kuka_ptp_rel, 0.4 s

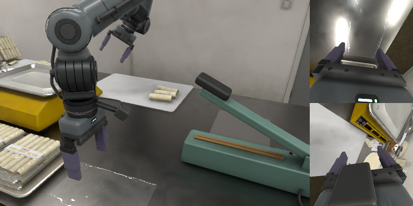R joints 5 22 -51 130 -60 -105 28, 310 -60 175, 57 -5 -82, 82 -7 57, 94. L joints 73 57 -105 64 -59 4 57, 487 518 81, 0 0 -100, 67 74 0, 94. Torso joints 618. Base. Camera 502 974 433, -32 -84 -43, -94 35 1

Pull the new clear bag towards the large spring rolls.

R: PTP_REL {A1 0.06, A2 -0.08, A3 -0.08, A4 -0.08, A5 -0.02, A6 -0.02, A7 0.07}
L: PTP_REL {A1 -5.68, A2 -7.17, A3 -0.77, A4 -13.57, A5 4.67, A6 4.66, A7 -3.58}
